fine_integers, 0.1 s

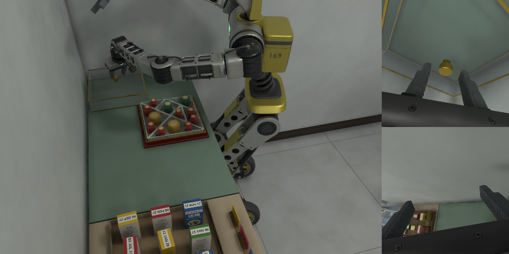R 570 139 1270, 51 70 -50, 52 -71 -47, 110. L 610 -39 877, 27 -32 -91, 75 66 -1, 47. Base. Camera 175 1198 1720, 6 -73 -68, -100 -7 0
57037,13886,127027,-22108,-4178,-9499,11000,61017,-3863,87738,11212,25022,-2589,4744,0,0,0

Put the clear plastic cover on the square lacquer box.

57028,13902,127033,-22100,-4180,-9499,11000,62489,-5356,87673,10651,25153,-2416,4744,6,6,4
